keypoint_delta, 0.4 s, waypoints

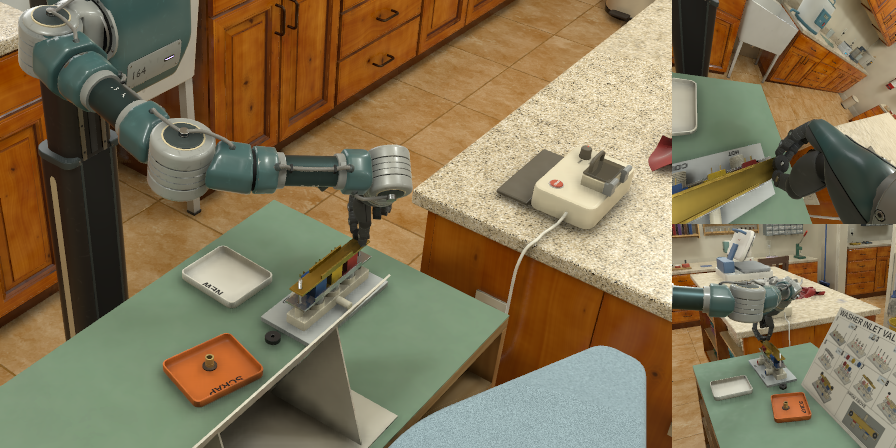R 101 1084 1443, -1 100 -1, -12 0 99, 19, tips 14 30 124, 24 63 125, 6 64 125, -10 40 61, -20 39 55. Base. Camera 2045, 3 59 80, 100 -5 0

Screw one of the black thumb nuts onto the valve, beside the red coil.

R497499501483501523522501482t503514496i499493498m500495498r500500496l500501497 B500500500
